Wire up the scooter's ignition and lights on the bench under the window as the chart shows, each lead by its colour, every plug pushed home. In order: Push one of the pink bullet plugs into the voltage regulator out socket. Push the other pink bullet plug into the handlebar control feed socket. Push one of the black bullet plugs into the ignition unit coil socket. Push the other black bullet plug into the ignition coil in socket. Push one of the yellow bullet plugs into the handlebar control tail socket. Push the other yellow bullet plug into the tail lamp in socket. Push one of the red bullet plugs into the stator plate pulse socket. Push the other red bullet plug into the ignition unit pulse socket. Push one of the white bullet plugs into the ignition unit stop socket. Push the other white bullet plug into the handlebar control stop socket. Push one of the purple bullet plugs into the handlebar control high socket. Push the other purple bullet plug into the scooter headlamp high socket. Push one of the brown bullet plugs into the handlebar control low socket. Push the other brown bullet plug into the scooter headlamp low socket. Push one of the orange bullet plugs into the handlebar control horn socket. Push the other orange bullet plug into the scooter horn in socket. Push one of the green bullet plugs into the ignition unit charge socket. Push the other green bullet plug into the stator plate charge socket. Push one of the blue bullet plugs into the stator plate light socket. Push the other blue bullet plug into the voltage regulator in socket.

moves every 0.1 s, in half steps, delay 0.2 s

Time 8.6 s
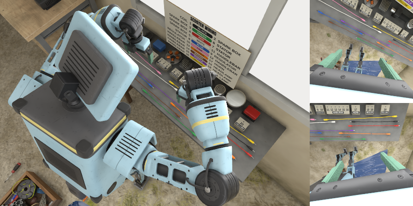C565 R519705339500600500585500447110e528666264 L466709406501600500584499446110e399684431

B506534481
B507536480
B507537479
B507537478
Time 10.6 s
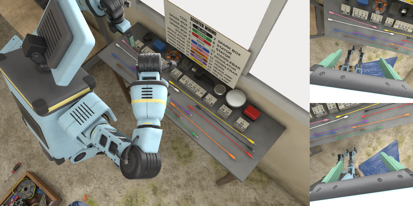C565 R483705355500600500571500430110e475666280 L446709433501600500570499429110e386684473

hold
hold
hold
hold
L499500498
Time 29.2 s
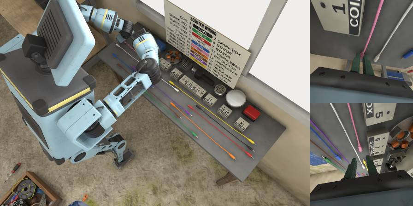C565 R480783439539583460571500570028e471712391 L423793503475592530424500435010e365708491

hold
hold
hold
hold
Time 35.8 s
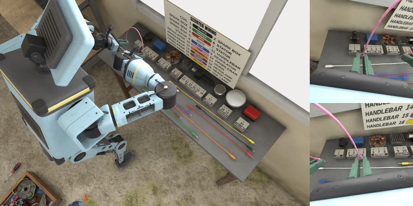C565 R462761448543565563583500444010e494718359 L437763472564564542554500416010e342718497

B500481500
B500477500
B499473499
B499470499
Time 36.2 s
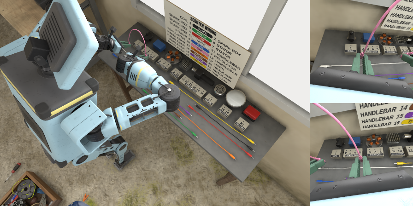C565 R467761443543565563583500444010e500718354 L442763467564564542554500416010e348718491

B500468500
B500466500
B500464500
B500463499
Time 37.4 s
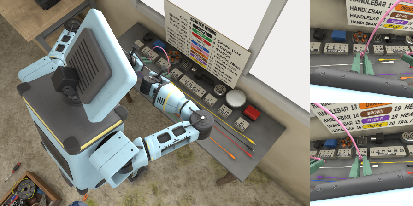C565 R499761410543565563583500444010e531718320 L474763434564564541554500416010e380718458

B500475499
B500478499
B500482500
B500487500
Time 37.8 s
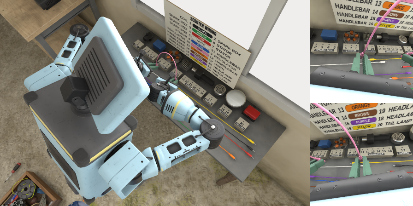C565 R507761401543565563583500444010e539718312 L483763426564564541554500416010e388718450

B500491500
hold
hold
hold
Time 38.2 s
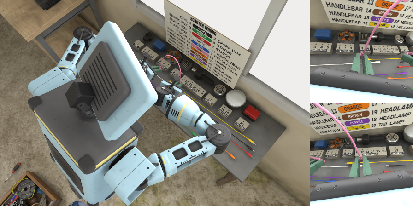C565 R511761397543565563583500444010e542718309 L486763422564564541554500416010e391718447

hold
hold
hold
R503504503 L501502502
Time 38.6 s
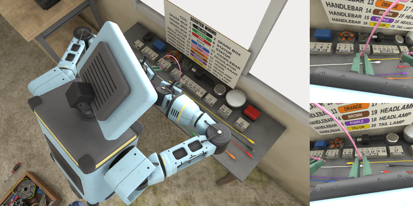C565 R510761398543565563583500444010e542718309 L486763422565564541554500416010e390718448

R506508510 L504504505
R519522527 L510510513
R532538543 L516516519
R539550556e488520518 L521522526
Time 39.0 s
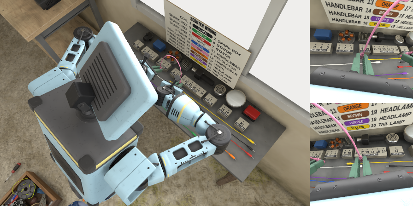C565 R511762398543565563583500444010e542718309 L486763423564564541554500416010e390718447

R543554561e485520521 L524522529500498500500
R542550559502498499500e483520522 L522520530
R535542551e485518521 L518518525
R522530534 L512512515
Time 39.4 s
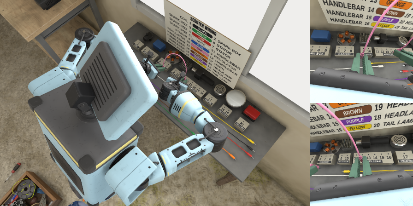C565 R520773411543565563583500444010e538723314 L491768429564564542555500416010e392720447

R511516517 L505506507
R504502505 L503500501
hold
hold
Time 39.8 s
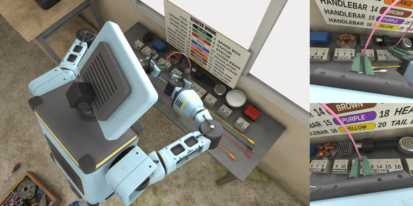C565 R524778418543564564583500444010e537725316 L494770432564564542555500416010e392721447

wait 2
R500502500
R501506502
R499508503
R499510503
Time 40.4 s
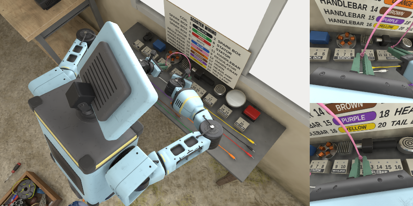C565 R525778418543564564583500444010e536726316 L494770431564564542555500416010e393721447

R500510500
R502510499
R502510499
R500510500
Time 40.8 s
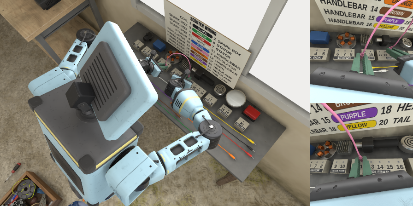C565 R524780418542564564583500444010e536727317 L494770431564564542555500416010e393721447

R498510501
R499510498
R499512498
R499514498498500501500
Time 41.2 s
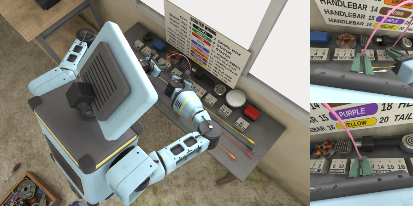C565 R525782418543564564583500444010e536728317 L494770431564564542555500416010e393721447

R499516498
R499516498
R499518498
R499520498
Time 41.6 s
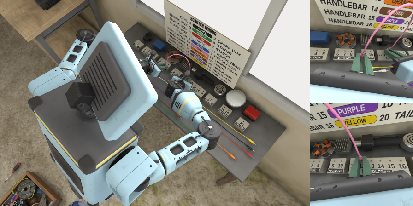C565 R525784418543563564583500444010e535730317 L494770431564564542555500416010e393721447

R500498500498500501500
hold
hold
hold
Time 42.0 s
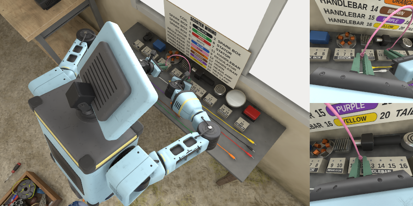C565 R525785418543564564583500444010e535730317 L494771432564564542555500416010e393721447

hold
hold
R500500500500500500500
hold
hold
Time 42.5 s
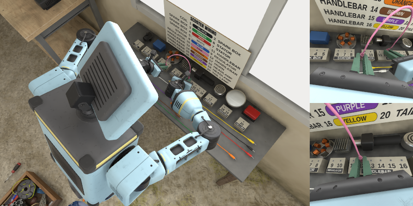C565 R525785418542564564583500444010e535730317 L494770432564564542555500416010e393721447

hold
hold
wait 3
R500500500500500500514
R500500500500500500508
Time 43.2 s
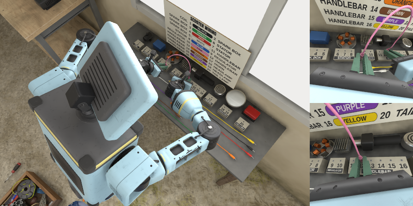C565 R525785418543564564583500444010e535730317 L494770431564564542555500416010e393721447

hold
hold
hold
R497496497
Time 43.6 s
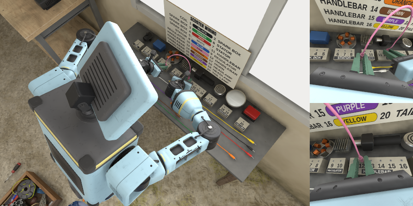C565 R525785418543564564583500444018e535730317 L494770431564564542555500416010e393721447

R495488491
R489476478 L504500499
R486468465 L510502494
R488460447 L525506486
R493454432e531472454 L540512480
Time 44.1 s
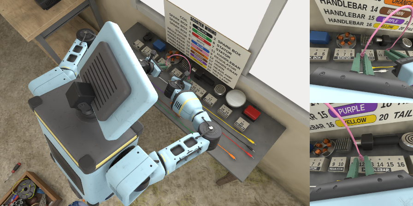C565 R523782416543564564583500444018e536729315 L494770431564564542555500416010e393721447

R494450425e531468447 L554520483
R494452429e527472449 L558528495
R493460443e519478460 L551534510
R492470458 L540534519
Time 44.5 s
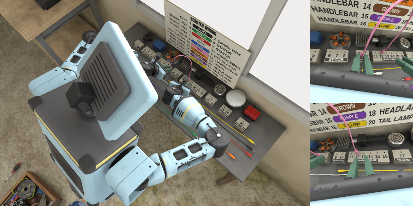C565 R521771400542564564583500445018e543722303 L504774428564564542555500416010e404724443

R496480478 L524520518
R499492492 L510510509
R499498498
L500502500
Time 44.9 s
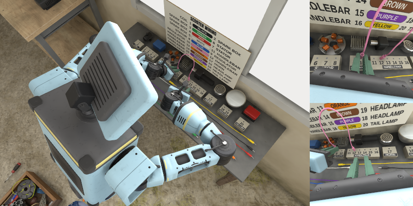C565 R519765393542564564583500445018e545720299 L511779431564565542555500416010e408727441

hold
L500500500
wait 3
L504502499
L505502496
L506502493
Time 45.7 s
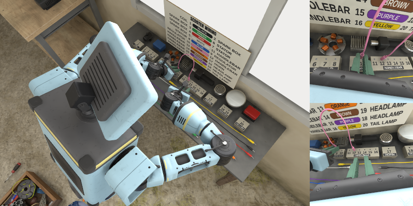C565 R519765393543564564583500444018e545720299 L511780431564564542555500416010e408727441

L506502493
L506504493
L505504496
L504506499
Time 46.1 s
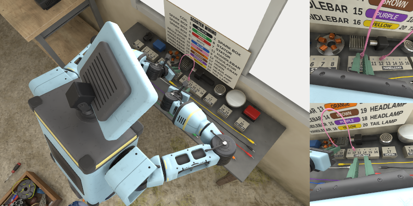C565 R519765392543564564583500444018e545720299 L512780430564565542555500416010e410728440

L500508500
L500510500
L500510500e504500499
L500510500e504498499
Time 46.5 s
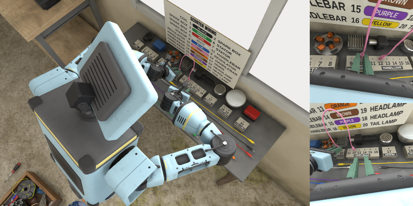C565 R519765393543564564583500444018e545720299 L513782429564564542555500416010e410729439

L499510498500500500500
L499512498
L499514498
R500500500 L499514498
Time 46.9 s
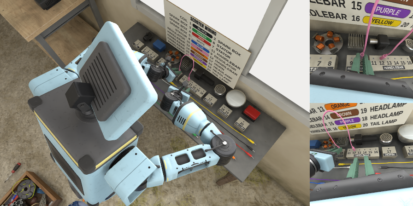C565 R519765392543564564583500444018e545720299 L513783430564564542555500417010e410729439

L499516498
L500518500
L500520500
hold
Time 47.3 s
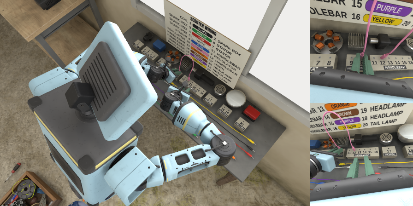C565 R519765392543564564583500444018e545720299 L513785430565563543555500417010e410730439

hold
L500506500
L500500500500500500514
L500500500500500500508
hold
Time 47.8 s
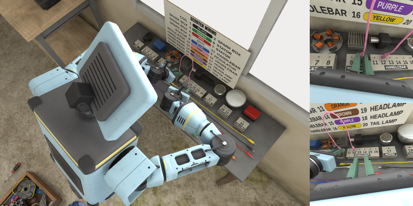C565 R519766392543564564583500444018e545720299 L513785430564564543555500416010e410731439

hold
L500498500
L499496498
L494492496
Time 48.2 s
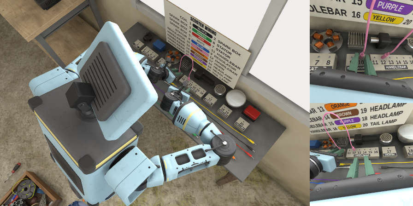C565 R519765392543564564583500444018e545720299 L513785430564563543555500417018e410731439

L480482486
L465468477
L449450464e473474519
R499500498498500501526 L438440456501500502526e471468520
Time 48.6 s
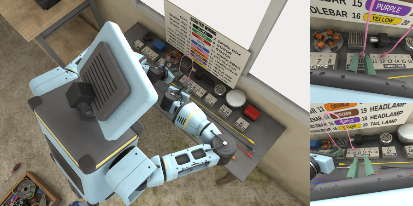C565 R519765392543564564583500444018e545720299 L510782428565563543555500416018e407729440

R502502493491494499500 L436444456501506508500e471464520
R505506485480486499500 L443456464499514515500
R511510472464476497500 L458478474500524528500
R513512463448468494500 L472496483502534538500
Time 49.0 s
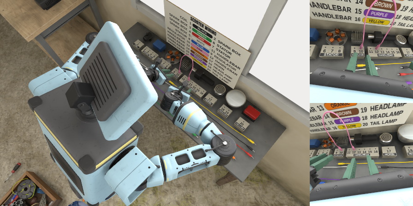C565 R519766391541567562585497447044e546718298 L497770419564565541552502415039e401722444

R515514456440464495500 L478510487502542544500
R515514451438462494500 L477512492501544547500
R517512450438460494500e497452514 L478512493501542547500e517452500
R519512450436460495500 L477512492502542549500
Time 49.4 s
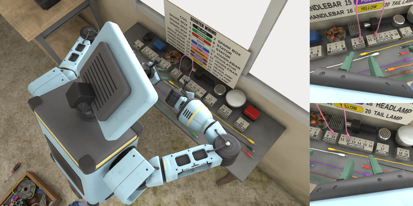C565 R522769383531586541594478473044e547708297 L491770415552581527525516405044e400713446

R519510450436460495500 L477510492504544548500
R518508448438460494500 L476510494501544547500
R520506447437460492500 L474508495501544547500
R521504449437460492500 L474508495503544546500
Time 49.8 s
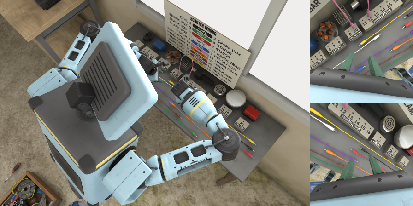C565 R526771373528595511595471509044e546702301 L486772414531593518492521403044e405706445

R521504449436460495500 L474508495503544546500
R524504452438462494500e479490545 L475508497503542546500
R522502457444464494500 L478504498503538542500
R519500465455470494500 L481504501503532535500
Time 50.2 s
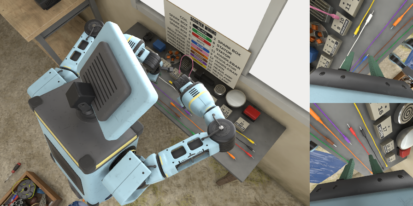C565 R531772361535589472583484553044e542699311 L480775413499599514451512414044e415703440

R510500477471482496500 L487502501501520523500
R506500489484492498500 L496500500500510511500
hold
hold
